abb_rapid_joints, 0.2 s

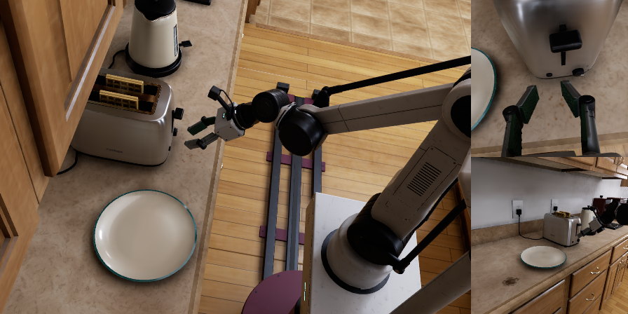R joints 31 1 140 28 54 -42, 526 -187 102, 70 2 -71, 3 -100 0, 36. Torso joints 287. Camera 466 615 1130, -5 -60 -80, -98 -13 16
MoveAbsJ [30.9,1.0,139.8,27.9,53.6,-41.8], vmax, fine, tool0;
g_MoveTo 36.0;
Set_torso [286.5];

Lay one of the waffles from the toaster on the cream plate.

MoveAbsJ [31.0,-7.6,126.4,28.2,53.4,-42.0], vmax, fine, tool0;
